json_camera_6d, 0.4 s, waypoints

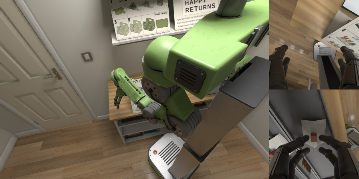R 876 -65 1150, 1 67 74, -21 73 -65, 23, tips 19 -19 146, 18 20 146, -18 19 147, -18 -19 147. L -74 87 911, 10 68 72, 80 -49 36, 126, tips 18 74 147, 18 -74 147, -18 -74 147, -18 74 147. Base. Camera 932, -10 -68 -73
{"right": {"position": [0.876, -0.065, 1.150], "rotation": [0.978, 0.145, -0.147, -0.206, 0.728, -0.654], "gripper": 0.023, "thumb": [0.019, -0.019, 0.146], "index": [0.018, 0.020, 0.146], "middle": [-0.018, 0.019, 0.147], "ring": [-0.018, -0.019, 0.147]}, "left": {"position": [-0.074, 0.087, 0.911], "rotation": [-0.599, -0.542, 0.590, 0.795, -0.491, 0.356], "gripper": 0.126, "thumb": [0.018, 0.074, 0.147], "index": [0.018, -0.074, 0.147], "middle": [-0.018, -0.074, 0.147], "ring": [-0.018, 0.074, 0.147]}, "base": [0.000, 0.000, 0.000]}

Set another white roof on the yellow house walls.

{"right": {"position": [0.876, -0.062, 1.154], "rotation": [0.978, 0.143, -0.149, -0.206, 0.730, -0.651], "gripper": 0.010, "thumb": [0.019, -0.011, 0.146], "index": [0.018, 0.014, 0.146], "middle": [-0.018, 0.012, 0.147], "ring": [-0.018, -0.011, 0.147]}, "left": {"position": [-0.074, 0.087, 0.911], "rotation": [-0.599, -0.542, 0.590, 0.795, -0.491, 0.356], "gripper": 0.126, "thumb": [0.018, 0.074, 0.147], "index": [0.018, -0.074, 0.147], "middle": [-0.018, -0.074, 0.147], "ring": [-0.018, 0.074, 0.147]}, "base": [0.000, 0.000, 0.000]}
